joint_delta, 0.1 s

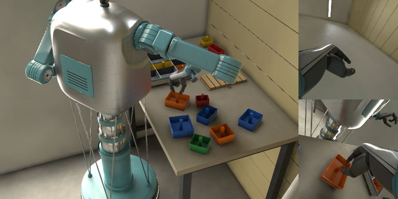R joints 43 79 -75 129 95 -46 -66, 241 -237 84, 0 1 -100, -18 98 1, 11, tips 15 29 124, 15 66 125, 7 43 74. L joints -48 -2 12 139 -6 35 17, 305 269 291, 99 -1 -10, -10 0 -99, 11, tips 15 -29 124, 15 -65 125, 6 -44 74. Torso joints 357. Base. Camera -900 -946 1107, 62 48 -62, 59 -81 -3

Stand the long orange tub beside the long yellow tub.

R500496499498493497506501t500500500i500500500m500500500 L500500500500500500500501t500499500i500500500m500500500 B500500500
